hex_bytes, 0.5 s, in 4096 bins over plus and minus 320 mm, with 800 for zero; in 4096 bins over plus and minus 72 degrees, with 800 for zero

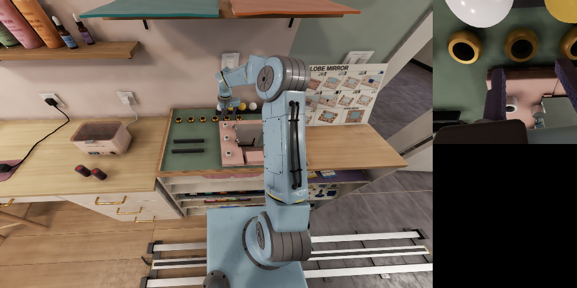R 40 515 611, -1 100 -1, 98 1 21, 51. Base. Camera 576, 0 79 62, 100 0 0

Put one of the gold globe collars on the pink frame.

8137F880C8008008004B4800800800
